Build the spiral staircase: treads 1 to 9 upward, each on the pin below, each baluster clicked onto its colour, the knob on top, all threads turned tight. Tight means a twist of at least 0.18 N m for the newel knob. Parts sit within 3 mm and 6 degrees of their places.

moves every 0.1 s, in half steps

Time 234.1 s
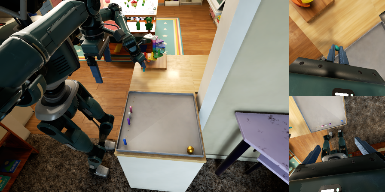C547 R465582361501600500489500401110e437539292 L500650458530593521557500418013e455586513

L551466596500486500500
L553466598502486499500
L554466597502486499500
L554466597500486500500
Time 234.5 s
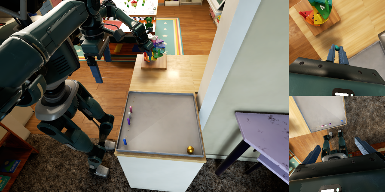C547 R465582361501600500489500401110e437539292 L511642479528593525565500424013e446582520

L551466596500488500500e481482514
L551468596500488500500
L553468595502486499500
L553472595502486499500
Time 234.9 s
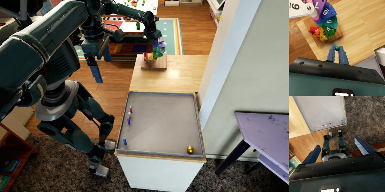C547 R465582361501600500489500401110e436539292 L522636500525593527573500431013e443580522

L551492589502486499500
L550516580500486500500
L544544569502488499500
L538558559502490499500
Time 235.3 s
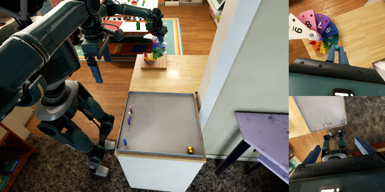C547 R465582361501600500489500401110e436539292 L532640517523593529579500438013e446581520

L528552541502492499500
L519536523502494499500
L509518508
hold
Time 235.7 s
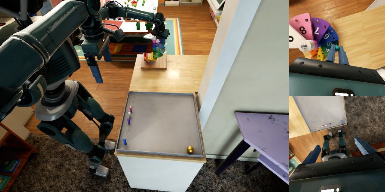C547 R465582361501600500489500401110e436539292 L536647522522593531581500441013e450584517

hold
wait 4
L502508503
L506518508
L509524508
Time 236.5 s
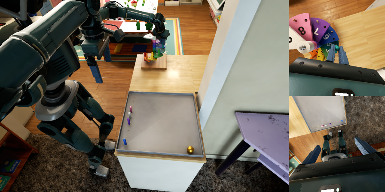C547 R465582361501600500489500401110e436539292 L536648523522593531581500441013e451584517

L508526507
L502524503
L500518503
L500512500
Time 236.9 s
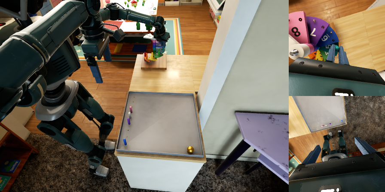C547 R465582361501600500489500401110e436539292 L537653524522593531581500441013e452586516

L500510500
hold
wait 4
L500508500
L500512500
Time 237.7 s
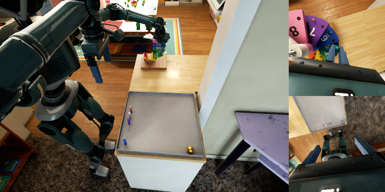C547 R465582361501600500489500401110e436539292 L537654524522592531581500441013e452586516

L500516500
L500520500
L500524500
L500526500
